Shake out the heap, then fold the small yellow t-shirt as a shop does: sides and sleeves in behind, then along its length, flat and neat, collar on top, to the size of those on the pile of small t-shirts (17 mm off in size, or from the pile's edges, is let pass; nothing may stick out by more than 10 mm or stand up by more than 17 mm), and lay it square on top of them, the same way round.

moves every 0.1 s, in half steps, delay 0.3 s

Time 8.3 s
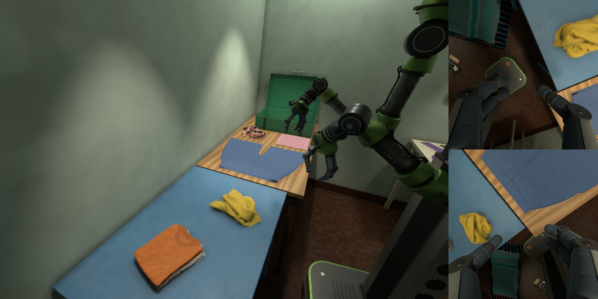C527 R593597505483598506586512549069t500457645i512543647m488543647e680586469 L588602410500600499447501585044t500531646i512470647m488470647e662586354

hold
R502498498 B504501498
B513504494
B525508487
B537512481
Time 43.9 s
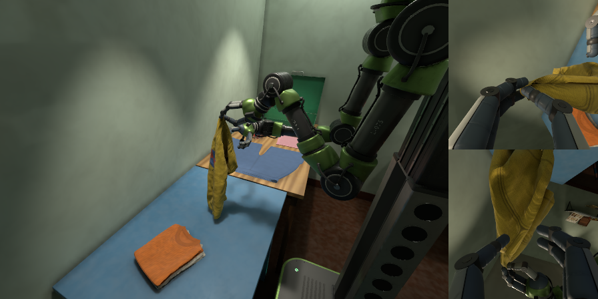C527 R515596462450514414583537458044t500469645i512530647m488530647e638586471 L502561443414531540535593503000t500504643i512499645m488498646e591585376

R496500491
R491502480
R486504470
R484506469
R484504469
R484504471
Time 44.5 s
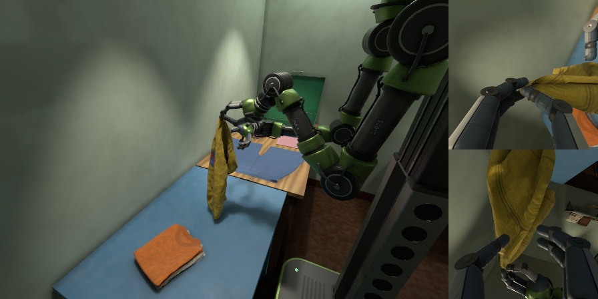C527 R514596460450514414583537458044t500469645i512530647m488530647e638586471 L502561443414531540535593503000t500504643i512499645m488498646e591585376

R486504470
R487504472
R491502480
R497500488
hold
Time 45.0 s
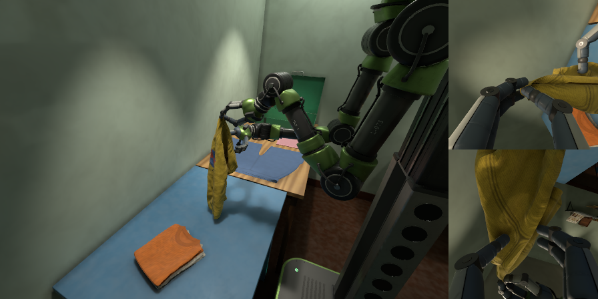C527 R510597453450514414583537458044t500469645i512530647m488530647e636585471 L502561443414531540535593503000t500504643i512499645m488498646e591585376

hold
hold
hold
hold
hold
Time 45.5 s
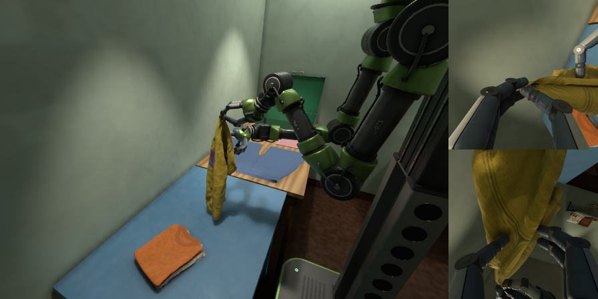C527 R509598451450514414583537458044t500469645i512530647m488530647e635585470 L502561443414531540535593503000t500504643i512499645m488498646e591585376

hold
hold
hold
Rt500505500i500495500m500495500
hold
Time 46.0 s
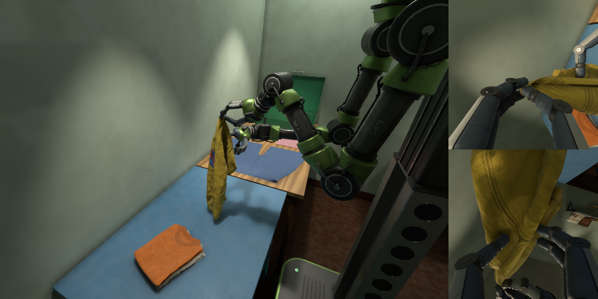C527 R509598451450514414583537458044t500469645i512530647m488530647e635585470 L502561443414531540535593503000t500504643i512499645m488498646e591585376

Ri500495500m500495500
Rt500504500i500495500m500495500
Rt500504500i500495500m500495500
Rt500504500i500495500m500495500
Rt500504500i500495500m500495500
Rt500504500i500495500m500495500
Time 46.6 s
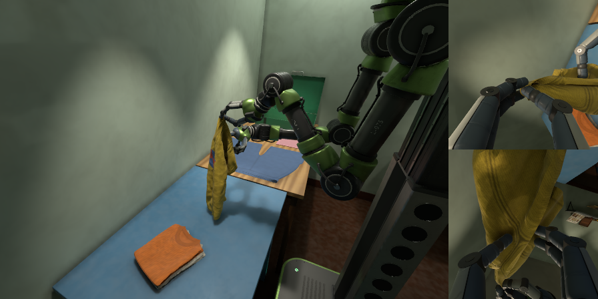C527 R509598451450514414583537458033t500474645i512524647m488524647e635585470 L502561443414531540535593503000t500504643i512499645m488498646e591585376

Rt500504500i500495500m500495500
Rt500504500i500495500m500495500
Rt500504500i500495500m500495500
Rt500504500i500494500m500495500
Rt500504500i500494500m500494500
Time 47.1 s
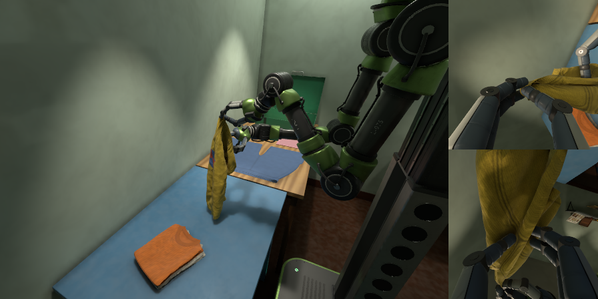C527 R509598451450514414583537458019t500481645i512517647m488517647e635585470 L502561443414531540535593503000t500504643i512499645m488498646e591585376

Rt500504500i500494500m500494500
Rt500504501i500494500m500494500
Rt500504501i500494500m500494500
Rt500505500i500494500m500494500
Rt500507499i500494499m500494499
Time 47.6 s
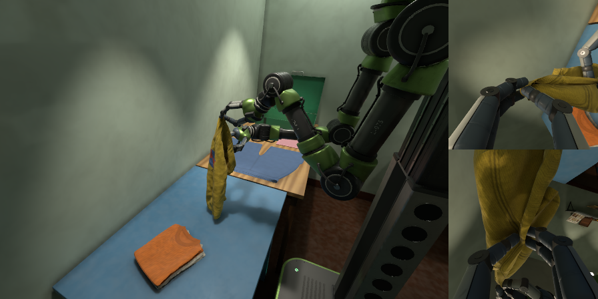C527 R509598451450514414583537458006t500486645i512509647m488509647e635585470 L502561443414531540535593503000t500504643i512499645m488498646e591585376

Rt500507499m500495499
Rt500507497i500494497m500494497
Rt500517491i500486493m500485493
Rt500527484i500478488m500477488
Rt500530481i500476486m500474485
